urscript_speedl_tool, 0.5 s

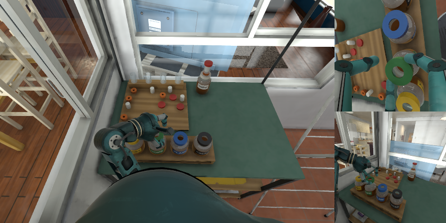R -34 573 305, 34 88 33, -63 47 -62, 59, tips 0 -33 150, 35 20 152, -35 20 152. Base. Head -8 55. Camera 761, 0 82 57, 100 0 0

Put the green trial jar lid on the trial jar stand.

speedl(in_tool([-0.001, 0.015, 0.029, 0.00, 0.00, 0.01]), a=5)
rq_move(178)
set_thumb([0.000, 0.000, 0.000])
set_index([0.000, 0.000, 0.000])
set_middle([0.000, 0.000, 0.000])
set_base([0.000, 0.000, 0.000])
set_head([0.00, 0.00])
